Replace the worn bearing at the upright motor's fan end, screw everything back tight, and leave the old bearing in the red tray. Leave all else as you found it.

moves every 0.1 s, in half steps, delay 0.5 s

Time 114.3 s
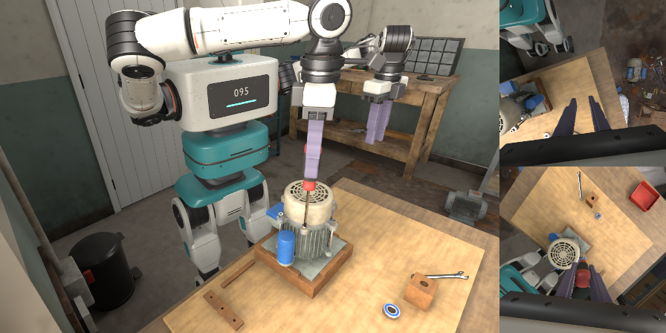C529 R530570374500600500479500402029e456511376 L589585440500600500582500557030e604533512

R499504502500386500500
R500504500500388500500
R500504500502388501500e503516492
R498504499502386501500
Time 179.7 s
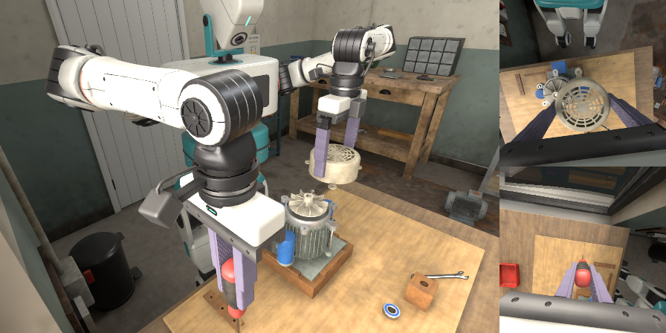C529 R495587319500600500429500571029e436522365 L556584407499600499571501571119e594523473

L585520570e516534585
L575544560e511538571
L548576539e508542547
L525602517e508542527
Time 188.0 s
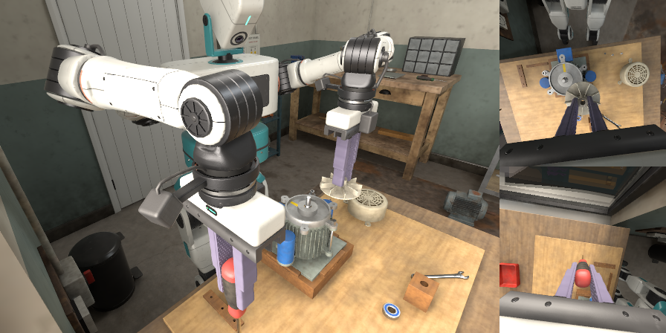C529 R495587319500600500429500571029e436522365 L559587390500600500570500571023e587526459

L547592499e517542504
L521610498e515550503
L504616498e511552498
L500620500e508556496
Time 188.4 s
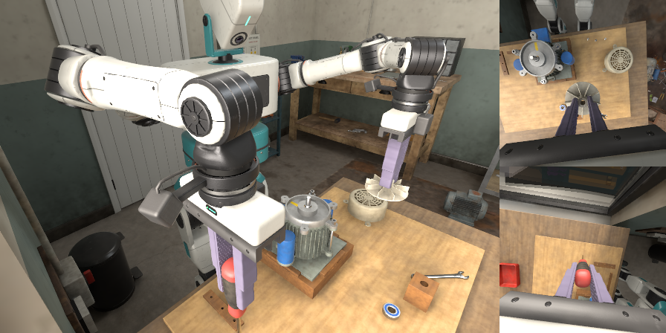C529 R495587319500600500429500571029e436522365 L584590389499600500570500571023e591531463

L500618500e503552495
L498608499
L498590499
L499564502
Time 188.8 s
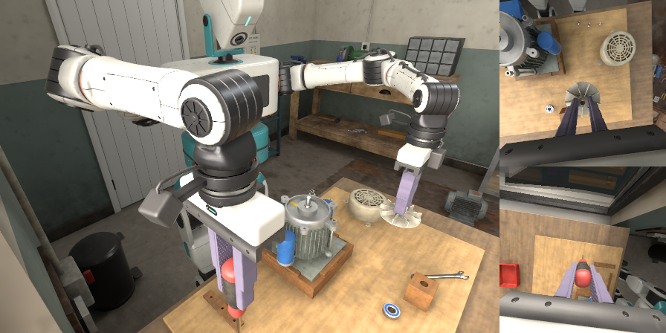C529 R495587319500600500429500571029e436522365 L591613389500600500570500571023e594541464

L499536502
L500514500
hold
L500504500
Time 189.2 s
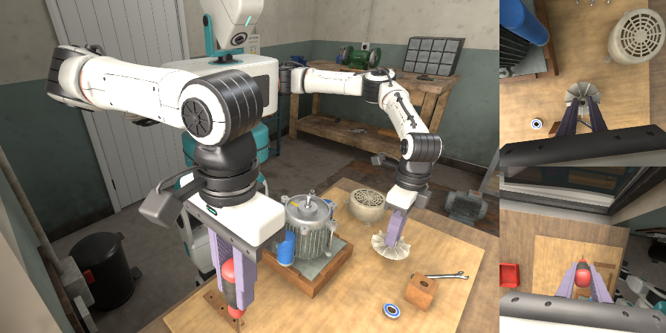C529 R495587319500600500429500571029e436522365 L590637389500600500570500571023e594553462

hold
L500504500500500500517
hold
hold
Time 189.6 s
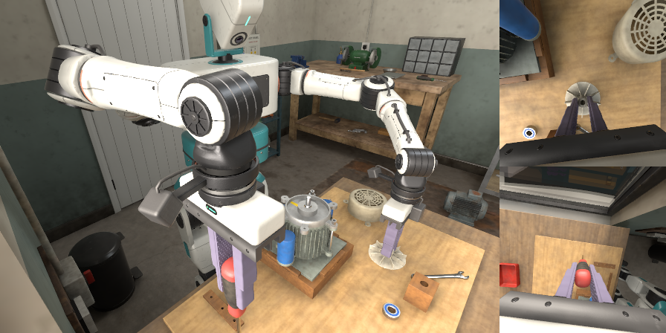C529 R495587319500600500429500571029e436522365 L590642389500600500571500571023e594555461

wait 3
L500498500
L500488500
L500472500500504500500
L500452500499530502500
L500438500497560500500e508470513
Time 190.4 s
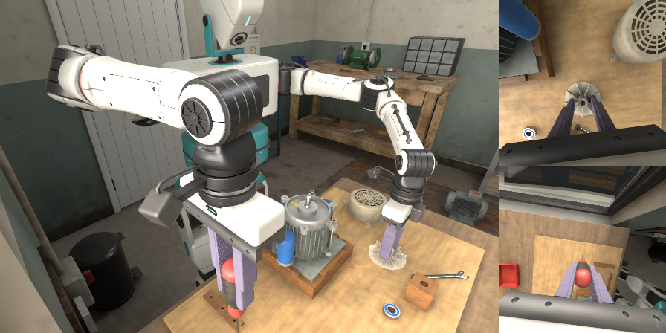C529 R495587319500600500429500571029e436522365 L590642389500600500571500571040e594555461

L500428500496582499500e509466516
L500424497496596499500e505466513
L500424497496604499500e504468512
L500422500494604498500e505470513
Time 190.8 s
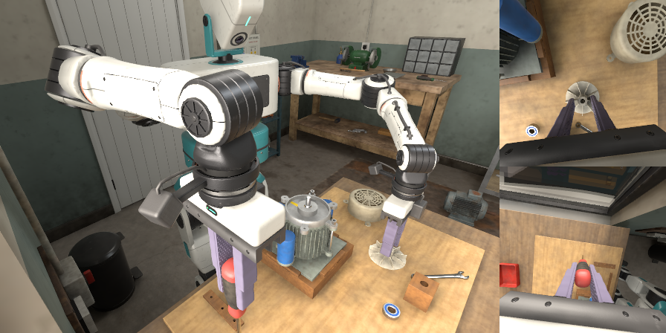C529 R495587319500600500429500571029e436522365 L590636389500600500577500564040e595553463

L494428501495604497500e502472511
L489434502493604495478
L479444505493604495500
L472454512493604493500
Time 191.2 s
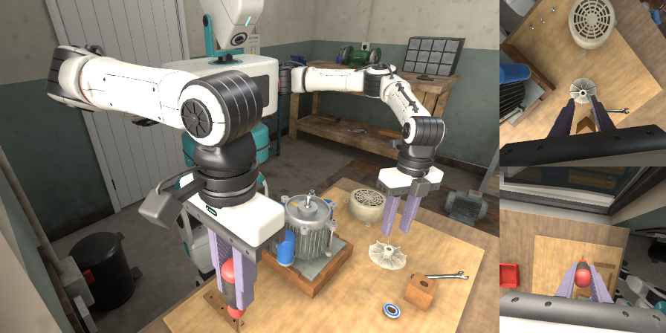C529 R495587318500600500429500571029e436522365 L590620388499600496600501498040e596545466

L460466516493604493500e506486516
L451476517493604493500e506488516
L441488522491604491500e509500519
L433496526492604490500e509504519
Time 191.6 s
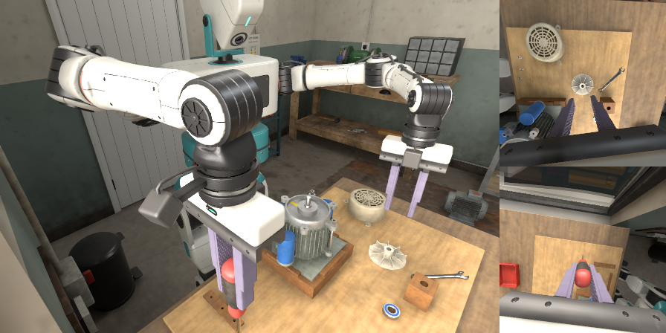C529 R495587319500600500429500571029e436522365 L588605389497600492569496427025e597541469

L432500528492602490500e505500511
L428498526491602489500
L427500527491602489500
L427500527491602489500
